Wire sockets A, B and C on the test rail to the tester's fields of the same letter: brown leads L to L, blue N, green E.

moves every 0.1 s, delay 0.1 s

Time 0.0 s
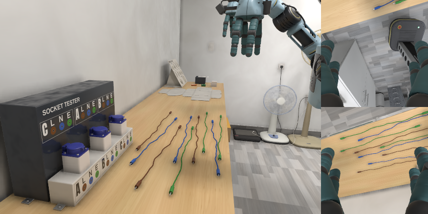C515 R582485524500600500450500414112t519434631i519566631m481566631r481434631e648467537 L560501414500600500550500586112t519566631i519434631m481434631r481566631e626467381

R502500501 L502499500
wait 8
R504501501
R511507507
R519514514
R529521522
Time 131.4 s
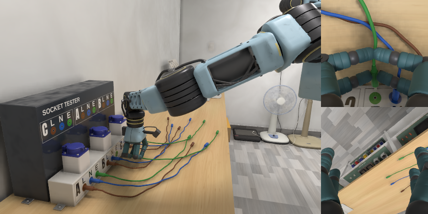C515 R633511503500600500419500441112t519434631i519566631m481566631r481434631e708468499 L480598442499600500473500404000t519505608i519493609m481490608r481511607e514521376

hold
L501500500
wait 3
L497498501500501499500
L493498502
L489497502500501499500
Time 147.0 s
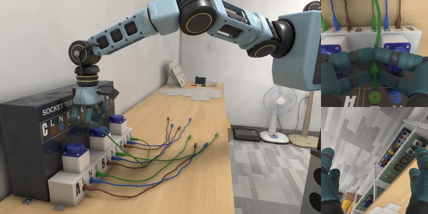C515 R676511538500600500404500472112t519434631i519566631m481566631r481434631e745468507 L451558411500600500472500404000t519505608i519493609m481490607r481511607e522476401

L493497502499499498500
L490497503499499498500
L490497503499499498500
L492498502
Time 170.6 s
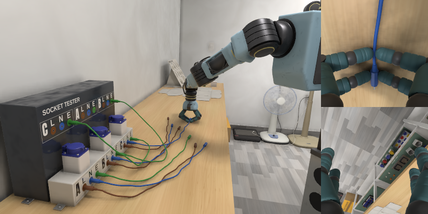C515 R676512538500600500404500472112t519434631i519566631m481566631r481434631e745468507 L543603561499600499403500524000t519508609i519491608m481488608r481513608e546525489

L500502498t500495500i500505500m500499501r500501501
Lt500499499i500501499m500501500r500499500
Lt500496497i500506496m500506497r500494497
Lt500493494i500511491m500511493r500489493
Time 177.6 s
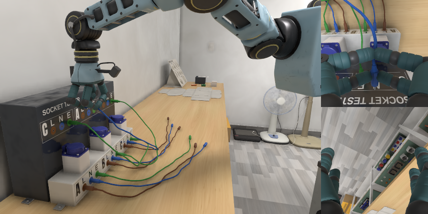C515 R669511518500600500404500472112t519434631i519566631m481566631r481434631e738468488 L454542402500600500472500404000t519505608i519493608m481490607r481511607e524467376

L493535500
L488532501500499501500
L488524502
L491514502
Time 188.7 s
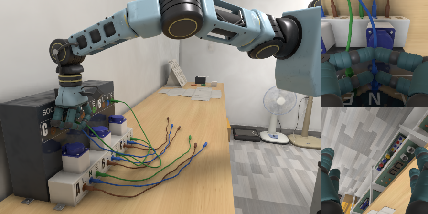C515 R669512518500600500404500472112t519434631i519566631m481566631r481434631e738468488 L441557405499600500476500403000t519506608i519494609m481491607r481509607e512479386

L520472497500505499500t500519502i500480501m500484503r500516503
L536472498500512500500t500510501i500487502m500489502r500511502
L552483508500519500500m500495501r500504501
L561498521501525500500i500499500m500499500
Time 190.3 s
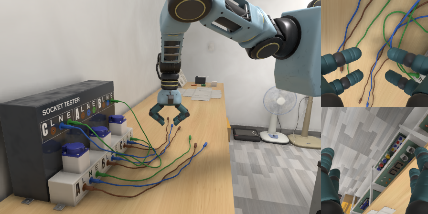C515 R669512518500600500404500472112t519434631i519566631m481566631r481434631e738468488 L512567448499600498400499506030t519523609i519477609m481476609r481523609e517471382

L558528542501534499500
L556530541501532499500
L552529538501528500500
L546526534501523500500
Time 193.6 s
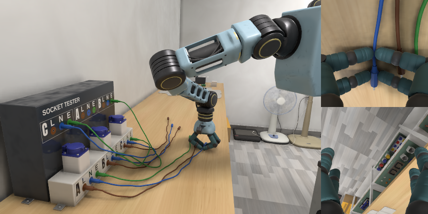C515 R669512518500600500404500472112t519434631i519566631m481566631r481434631e738468488 L547603474500600499410500544000t519507609i519491609m481488608r481512608e507515419

Lt500495500
L500502499t500498498i500503498m500503499r500497499
Lt500495495i500509493m500509495r500491495
Lt500492492i500513489m500513491r500487491
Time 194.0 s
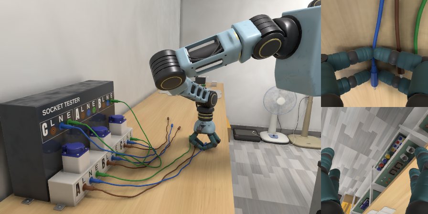C515 R669512518500600500404500472112t519434631i519566631m481566631r481434631e738468488 L547603474499600498410500544000t519505610i519492610m481487609r481513609e507515419

Lt500491492i500514488m500513490r500487490
Li500514489r500488491
Lm500512491
hold
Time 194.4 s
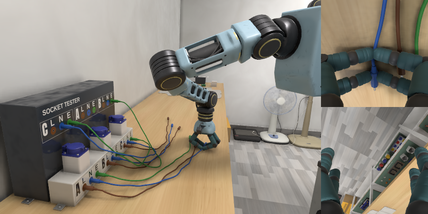C515 R669512518500600500404500472112t519434631i519566631m481566631r481434631e738468488 L547603474500600498410500544000t519505608i519493608m481489607r481510607e507515419

hold
L500489499
L499478498500499500500
L495463497500494500500
L488455493500488500500
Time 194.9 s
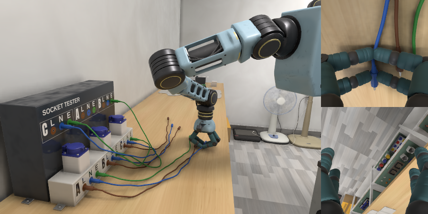C515 R669512518500600500404500472112t519434631i519566631m481566631r481434631e738468488 L547600474500600498410500544000t519505608i519493608m481489607r481510607e506513419

L474450487500480500500
L460451481500474500500
L451452477500468500500
L446455474500465500500
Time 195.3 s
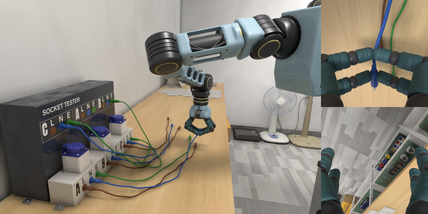C515 R669512518500600500404500472112t519434631i519566631m481566631r481434631e738468488 L539584470500600499403500525000t519505608i519493608m481489607r481510607e504500410

L444457473500462500500
L442460472501460500500
L440465472501459500500e522464462
L437470471500458501500e521473467
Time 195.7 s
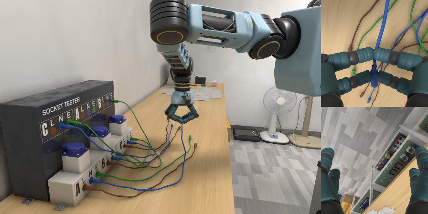C515 R669511518500600500404500472112t519434631i519566631m481566631r481434631e738468488 L520569461501600499402500480000t519505608i519493609m481489607r481510607e508481394

L436476470500459501500e518482475
L435479469500460501500
L434481469500461501500
L435481469500463501500
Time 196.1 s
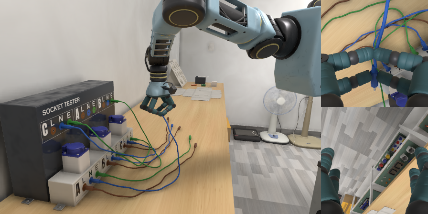C515 R669511518500600500404500472112t519434631i519566631m481566631r481434631e738468488 L497560451500600500424500435000t519505608i519493609m481489607r481510607e515473384

L436483470500466501500
L438487473500470501500
L444495479500477501500
L452503485499483501500
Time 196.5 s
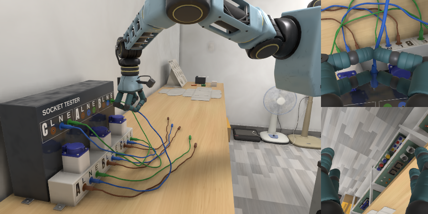C515 R669511518500600500404500472112t519434631i519566631m481566631r481434631e738468488 L474554441500600501458501409000t519505608i519493609m481489607r481510607e516472382

L465509493499490501500
L477512498
L489509501
hold
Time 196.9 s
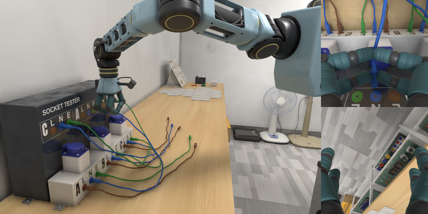C515 R669511518500600500404500472112t519434631i519566631m481566631r481434631e738468488 L459556438500600500473501404000t519505608i519493609m481489607r481510607e512476387

hold
hold
hold
hold
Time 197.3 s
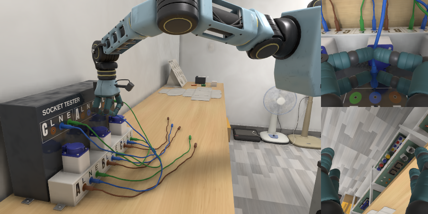C515 R669511518500600500404500472112t519434631i519566631m481566631r481434631e738468488 L458557438500600500473500404000t519505608i519493609m481489607r481510607e511477388

L496499500
L492499501500500498500
L489499502
L489500502
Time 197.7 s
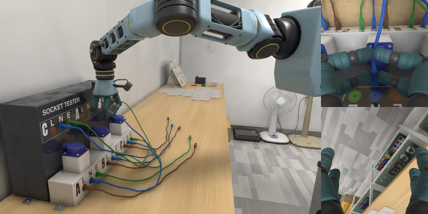C515 R669511518500600500404500472112t519434631i519566631m481566631r481434631e738468488 L457557438501600500473500404000t519505608i519493609m481489607r481510607e511478389

L491500502499500499500
L494499501
L495499501
L496499501
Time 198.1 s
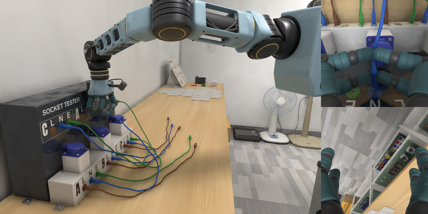C515 R669511518500600500404500472112t519434631i519566631m481566631r481434631e738468488 L453557439503600499473500404000t519505608i519493609m481489607r481510607e509481392

L496499501
L497499500
L498499500
hold
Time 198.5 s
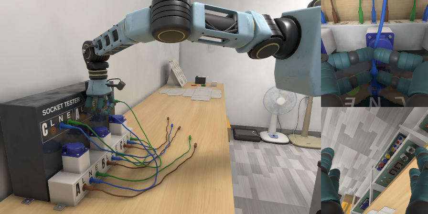C515 R669511518500600500404500472112t519434631i519566631m481566631r481434631e738468488 L452557439502600499473500404000t519505608i519493609m481489607r481510607e508482393

hold
hold
hold
hold
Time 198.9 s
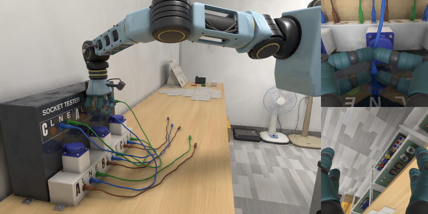C515 R669512518500600500404500472112t519434631i519566631m481566631r481434631e738468488 L452557439502600499473500404000t519505608i519493609m481489607r481510607e508482393

L499500500t500488489i500519481m500517485r500483485
L498500500t500485486i500521477m500520481r500480481
L497500500i500522476m500520480
L495501501
L494501501i500521477m500519481r500481482
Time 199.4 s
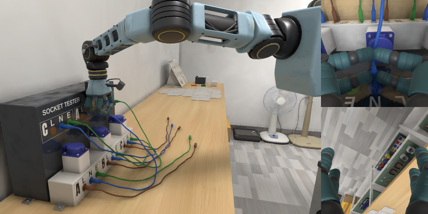C515 R669511518500600500404500472112t519434631i519566631m481566631r481434631e738468488 L451557440502600499473500404000t519505608i519493609m481490607r481509607e508482394

L494501501t500487488i500519480m500518484r500483485
L492501501t500489490i500517483m500515487r500485487
L492501502t500490493i500515487m500513490r500488491
L491501502t500492494i500513489m500511492r500490493
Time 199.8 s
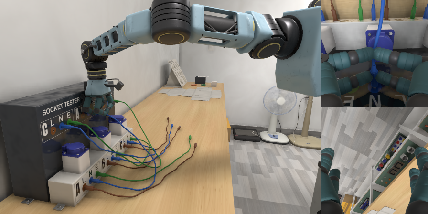C515 R670512518500600500404500472112t519434631i519566631m481566631r481434631e738468488 L450557440502600499473500404000t519505608i519493609m481490607r481509607e507484395

L492502502t500494496i500510492m500508495r500493495
L493502501t500495497i500508494m500506496r500494497
Lt500494496i500509493m500507495r500493496
L494502500i500510492m500508495
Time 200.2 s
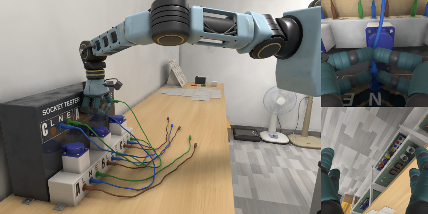C515 R670512518500600500404500472112t519434631i519566631m481566631r481434631e738468488 L449557440502600499473500404000t519505609i519492610m481489608r481510608e507484396

L498502500i500511491m500508494r500492494
L501502499t500493495m500509494r500491494
L504501498i500512490
L504501498t500493494m500510493r500490493
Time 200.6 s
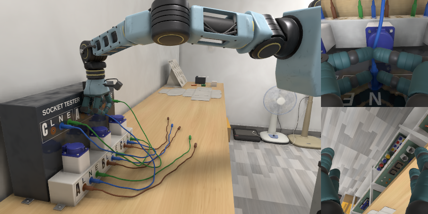C515 R669512518500600500404500472112t519434631i519566631m481566631r481434631e738468488 L449557440501600499473500404000t519505609i519492610m481490608r481510607e507484395

L502501499t500492494i500513489
L499501500m500511492r500489492
L499501500500500500500t500492493i500514488
Lt500491493m500512492r500488492
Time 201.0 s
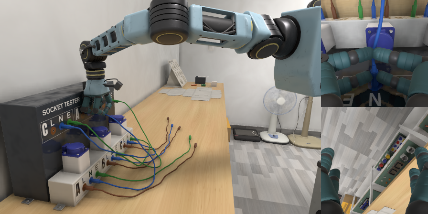C515 R669512518500600500404500472112t519434631i519566631m481566631r481434631e738468488 L449557440502600499473500404000t519505609i519493610m481490607r481510607e507483395

Li500514487m500512491
Lt500492493i500514488m500511492r500489492
Lt500493495i500512490m500509494r500491494
Lt500494495i500510491m500508495r500492495
Lt500500497i500505494m500503497r500497497
L501500499t500510500i500493498m500494500r500506500
L503490498t500517501i500485500m500488502r500512502
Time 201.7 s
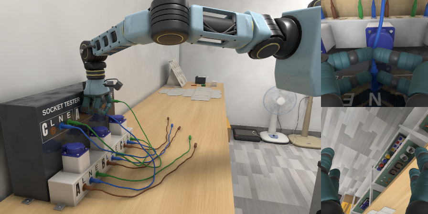C515 R669512518500600500404500472112t519434631i519566631m481566631r481434631e738468488 L449557440502600499473500404000t519505608i519493609m481489607r481511607e507484395

L508479498500501499500t500517502i500484501m500487502r500513502
L522471497500506500500t500511501
L538470500500512500500t500504500i500495500m500496501r500504501
L550480517500520500500m500499500
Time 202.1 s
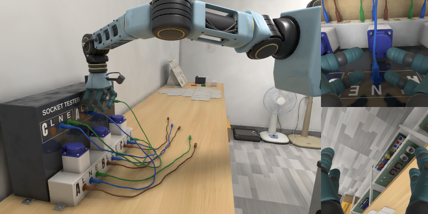C515 R668511518501600500404500472112t519434631i519566631m481566631r481434631e738468488 L453551440502600499469500405029t519523609i519478609m481477609r481523609e509481392

L554492537500526499500
L552503553500531499500
L549508561501533499500
L548510563501536499500
